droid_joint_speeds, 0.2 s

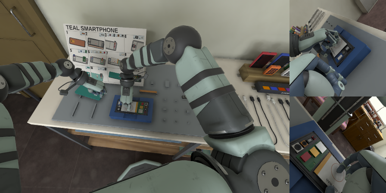R joints 112 -2 22 76 -9 -67 -134, 448 -48 48, 0 1 -100, -91 41 1, 19, tips 14 16 92, 15 55 90, 6 38 53, -8 37 47. L joints 114 7 10 71 -38 -52 -84, 521 80 85, 0 -1 -100, 38 92 -1, 0, tips 18 -37 67, 14 -40 104, 5 -36 63, -8 -34 56. Torso joints 760. Base. Head -18 57. Camera 125 -22 629, 51 -16 -84, -31 -95 0

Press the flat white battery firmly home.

[-0.01, 0.00, -0.01, 0.01, -0.01, 0.01, -0.01, 0.95, 0.000, 0.000, 0.000, 0.000, 0.000, 0.000, 0.000, 0.000, 0.000, 0.000, 0.000, 0.000, 0.00, 0.00, 0.00, 0.00, 0.00, 0.00, 0.00, 1.00, 0.000, 0.000, 0.000, 0.000, 0.000, 0.000, 0.000, 0.000, 0.000, 0.000, 0.000, 0.000, 0.000, 0.000, 0.000, 0.00, 0.00, 0.00]
